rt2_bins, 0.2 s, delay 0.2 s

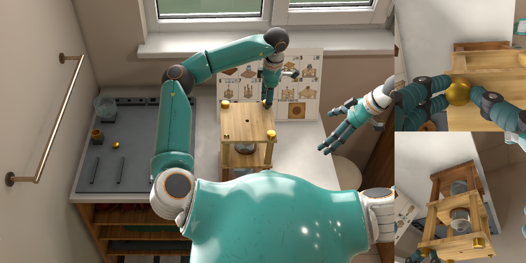R 328 -171 1133, 14 53 -84, -97 24 0, 126, tips 0 -75 146, 12 74 147, -12 74 147. L 466 2 1108, 0 1 -100, -100 0 0, 19, tips 0 18 145, 12 -17 146, -12 -18 146. Base. Camera -471 96 1971, 67 10 -74, 11 -99 -4

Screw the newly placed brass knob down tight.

0 128 128 128 128 128 128 0 128 128 128 128 128 128 128 128 128 128 128 128 128 128 62 247 128 128 128 128 128 128 128 128 128 128 128 128
